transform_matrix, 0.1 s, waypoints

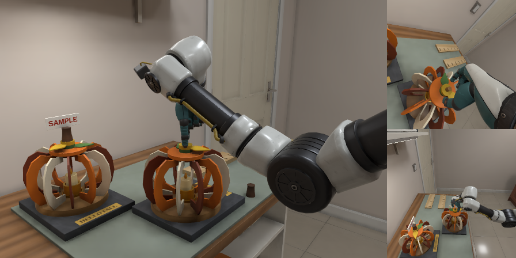R 561 -441 209, 0 0 -100, 44 -90 0, 30, tips 15 16 125, 15 78 125, 6 44 74, -10 41 65, -22 40 59. Base. Camera 185 182 422, 48 -84 -25, -87 -50 1
matrix: 0.896 0.445 -0.002 0.561 0.445 -0.896 0.002 -0.441 -0.001 -0.003 -1.000 0.209; gripper: 0.030; thumb: 0.015 0.016 0.125; index: 0.015 0.078 0.125; middle: 0.006 0.044 0.074; ring: -0.010 0.041 0.065; little: -0.022 0.040 0.059
base: 0.000 0.000 0.000

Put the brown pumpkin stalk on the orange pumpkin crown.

matrix: 0.896 0.444 -0.002 0.561 0.444 -0.896 0.002 -0.440 -0.001 -0.003 -1.000 0.236; gripper: 0.023; thumb: 0.015 0.021 0.125; index: 0.015 0.073 0.125; middle: 0.007 0.044 0.073; ring: -0.010 0.040 0.066; little: -0.021 0.039 0.060
